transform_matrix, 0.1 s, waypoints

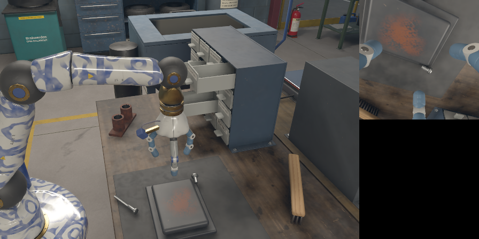R 472 196 178, -1 0 -100, -42 91 0, 88, tips 0 -57 147, 43 25 147, -43 25 147. Camera 706 -448 729, -27 81 -53, 95 31 0
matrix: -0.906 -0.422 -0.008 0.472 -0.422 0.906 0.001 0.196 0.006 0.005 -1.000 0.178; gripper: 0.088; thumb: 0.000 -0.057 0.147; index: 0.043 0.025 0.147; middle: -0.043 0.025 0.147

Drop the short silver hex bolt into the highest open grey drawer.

matrix: -0.742 -0.670 -0.001 0.495 -0.670 0.742 0.009 0.251 -0.005 0.007 -1.000 0.138; gripper: 0.056; thumb: 0.000 -0.043 0.147; index: 0.026 0.015 0.147; middle: -0.026 0.015 0.147
